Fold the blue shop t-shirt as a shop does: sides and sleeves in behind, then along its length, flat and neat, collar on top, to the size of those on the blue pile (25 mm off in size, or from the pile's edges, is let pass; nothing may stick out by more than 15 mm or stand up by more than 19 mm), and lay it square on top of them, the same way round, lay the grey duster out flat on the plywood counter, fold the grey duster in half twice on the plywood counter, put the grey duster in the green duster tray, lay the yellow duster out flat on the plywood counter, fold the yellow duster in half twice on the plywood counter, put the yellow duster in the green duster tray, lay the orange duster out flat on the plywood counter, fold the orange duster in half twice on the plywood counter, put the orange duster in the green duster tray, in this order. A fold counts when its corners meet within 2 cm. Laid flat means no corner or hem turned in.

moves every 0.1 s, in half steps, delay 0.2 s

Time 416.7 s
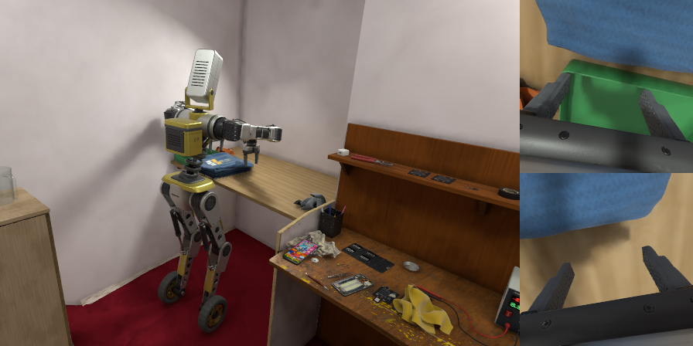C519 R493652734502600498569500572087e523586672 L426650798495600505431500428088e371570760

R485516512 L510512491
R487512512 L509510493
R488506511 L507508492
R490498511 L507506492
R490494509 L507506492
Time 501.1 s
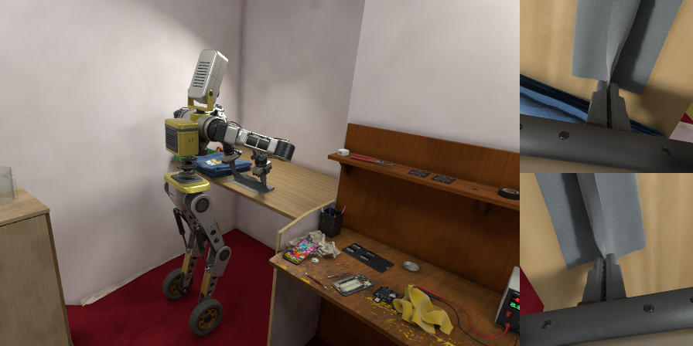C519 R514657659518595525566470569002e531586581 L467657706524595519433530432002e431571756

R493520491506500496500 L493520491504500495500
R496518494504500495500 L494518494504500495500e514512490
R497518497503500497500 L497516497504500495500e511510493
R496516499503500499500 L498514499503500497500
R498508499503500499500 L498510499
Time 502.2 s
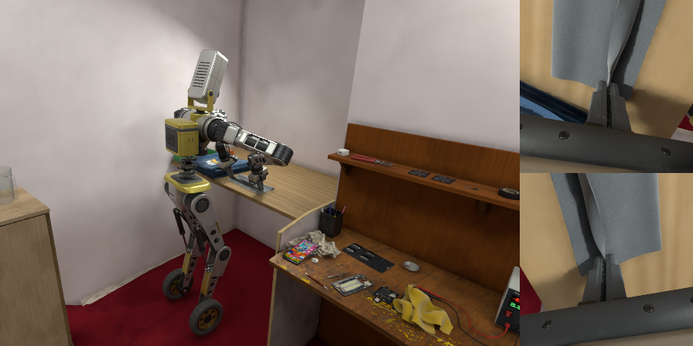C519 R511664656522593530565463567002e529590578 L464664703529593523436537433002e437579753

R502500501500500500515 L501500503500500500507
R503498503 L505498504
R506496506500500500520 L506496506501500498518
R509496510 L507496509
R509494510 L507494509500500500500
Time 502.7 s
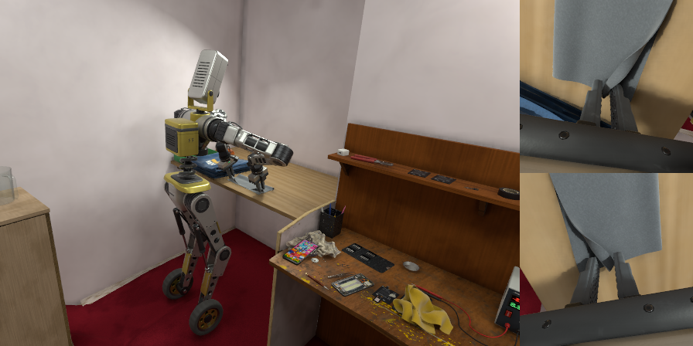C519 R511664656522593530565463567030e529590578 L465664704529593523436537433012e436578753

R504496506 L506496506
R501498503
hold
hold
hold
hold
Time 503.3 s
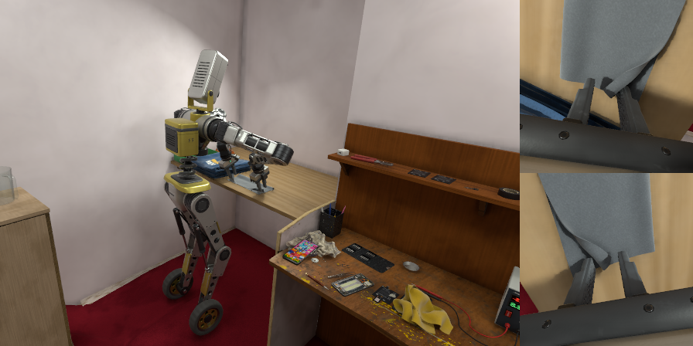C519 R513663657522593530565463567030e529589579 L466663705530593523436538433030e435577754

R497502497494500506500 L497502497493500508500
R494504494485500512500 L493502491486500514500
R493504491483500513500 L491502490486500516500
R489502488482500515500 L489504490485500518500
R486502485483502511500 L488502485488500515500
R483502483487502508500e505496515 L485502482492500512500
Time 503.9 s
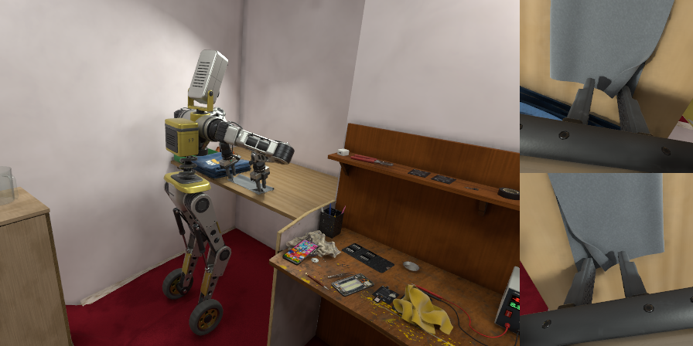C519 R511664656514597521567475570030e530589581 L465663704520597515432525431030e434576755

R481502481489500507500e504492512 L481502481492500510500
R481502481489500507500e502498505 L483502481492498510500
R483502483489500507500e502502507 L484502484492498510500
R489500488490500505500 L488498485494500511500
R496490492490500505500 L491486490495500509500
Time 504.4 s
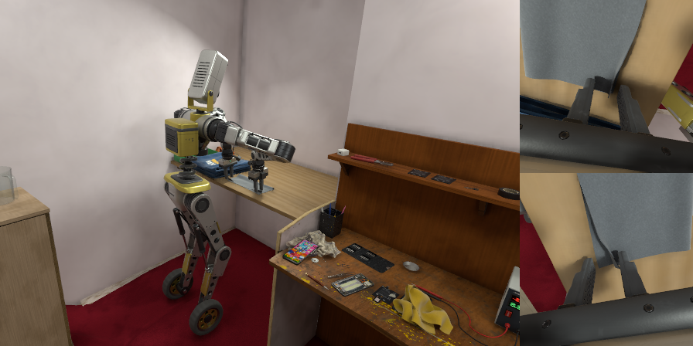C519 R506664651507599509569489571030e532588584 L460664699509599507431511428030e433576755

R501478496492500506500 L493474495496500505500
R504466499494500506500 L497468497497500503500e495472502
R507462498494502506500 L499468497497498503500
R509466499496508505500 L500476500497484503500
R511472498499514502500 L500486500497470501500
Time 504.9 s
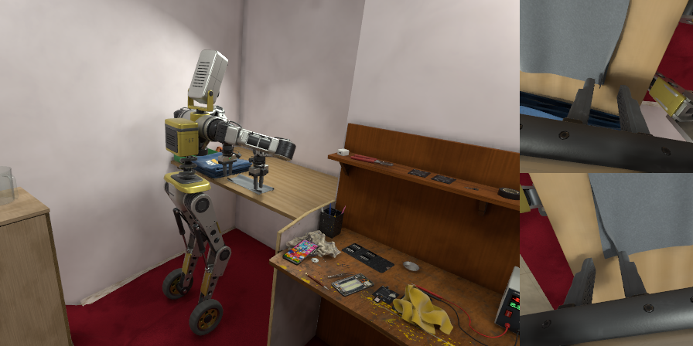C519 R506658650502600501569498572030e532585585 L459658697503600503431505428030e433573756

R514476496500516500500 L499492502498464499500
R518476496500516500503 L501494503498462499503
R522476497500516500500 L503494503498462499500
R525476496500518500500 L503494503498462499500
R529476495500518500500 L503496503497462501500
